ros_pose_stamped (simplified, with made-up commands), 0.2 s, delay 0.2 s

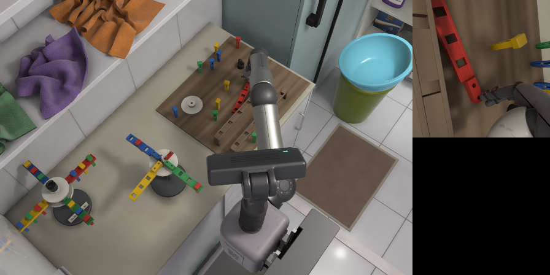R 439 -592 844, -34 -42 -84, 83 29 -48, 81, tips 13 -11 103, 20 89 104, 5 90 105, -8 34 55. Base. Camera -106 313 2282, 33 -34 -88, -77 -64 -4
pose: {position: {x: 0.4393, y: -0.5925, z: 0.8435}, orientation: {x: -0.527, y: -0.802, z: 0.281, w: 0.026}}
gripper: {position: 0.0806}
thumb: {thumb_x: 0.0131, thumb_y: -0.0108, thumb_z: 0.1029}
index: {index_x: 0.0198, index_y: 0.0890, index_z: 0.1043}
middle: {middle_x: 0.0054, middle_y: 0.0896, middle_z: 0.1052}
ring: {ring_x: -0.0082, ring_y: 0.0336, ring_z: 0.0554}
base: {forward: 0.0000, left: 0.0000, turn_left: 0.000}

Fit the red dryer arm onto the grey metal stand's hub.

pose: {position: {x: 0.4408, y: -0.5941, z: 0.8608}, orientation: {x: -0.527, y: -0.801, z: 0.282, w: 0.027}}
thumb: {thumb_x: 0.0131, thumb_y: -0.0101, thumb_z: 0.1033}
index: {index_x: 0.0197, index_y: 0.0898, index_z: 0.1037}
middle: {middle_x: 0.0055, middle_y: 0.0891, middle_z: 0.1053}
ring: {ring_x: -0.0082, ring_y: 0.0336, ring_z: 0.0555}
base: {forward: 0.0001, left: 0.0001, turn_left: 0.000}
